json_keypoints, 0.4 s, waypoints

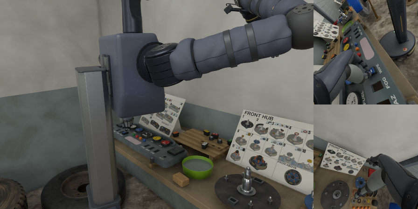R 486 -171 1439, 0 0 -100, 100 0 0, 96, tips 15 -12 123, 21 106 124, 4 106 125, -13 107 122, -28 104 102. L 148 557 935, 0 0 -100, -27 96 0, 0, tips 16 -34 124, 17 -51 124, 6 -45 62, -10 -43 56, -22 -42 51. Base. Camera -216 -793 1492, 39 88 -27, 91 -41 -3
{"right": {"points": [486.1, -172.0, 1558.8, 428.3, -171.4, 1438.7, 544.3, -171.5, 1438.9], "thumb": [14.9, -12.0, 123.1], "index": [21.1, 105.6, 124.2], "middle": [4.0, 106.3, 125.3], "ring": [-12.5, 106.7, 121.6], "little": [-28.1, 104.4, 102.2]}, "left": {"points": [147.9, 557.2, 1054.7, 145.4, 567.0, 934.7, 150.8, 547.8, 934.6], "thumb": [16.1, -34.2, 124.2], "index": [17.4, -50.8, 124.2], "middle": [6.4, -45.0, 62.4], "ring": [-10.2, -43.1, 55.9], "little": [-21.9, -41.8, 51.3]}, "base": [0.0, 0.0, 0.000]}

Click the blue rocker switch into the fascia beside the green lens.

{"right": {"points": [489.9, -165.9, 1558.5, 431.8, -165.8, 1438.5, 547.8, -165.9, 1438.5]}, "left": {"points": [145.4, 559.6, 1050.5, 143.1, 569.0, 930.5, 148.6, 549.8, 930.5], "thumb": [16.2, -46.1, 121.0], "index": [17.6, -45.9, 122.0], "middle": [6.4, -45.0, 64.5], "ring": [-10.5, -42.6, 56.2], "little": [-21.9, -40.8, 52.3]}, "base": [0.1, 0.0, -0.001]}
